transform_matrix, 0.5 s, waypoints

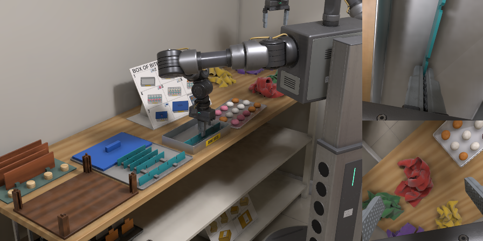R 569 -129 411, 0 0 -100, 0 100 0, 110. L 332 407 33, 0 0 -100, 90 43 0, 2. Camera -1438 1388 991, 82 -41 -41, -45 -89 -1
right matrix: -1.000 0.000 0.000 0.569 0.000 1.000 -0.001 -0.129 0.000 -0.001 -1.000 0.411; gripper: 0.110
left matrix: -0.430 0.903 -0.002 0.332 0.903 0.430 -0.004 0.407 -0.002 -0.003 -1.000 0.033; gripper: 0.002

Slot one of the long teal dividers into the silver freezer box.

right matrix: -1.000 0.001 0.000 0.569 0.001 1.000 0.000 -0.129 0.000 0.000 -1.000 0.411
left matrix: -0.431 0.902 -0.007 0.332 0.902 0.431 -0.004 0.408 -0.001 -0.008 -1.000 0.032; gripper: 0.020
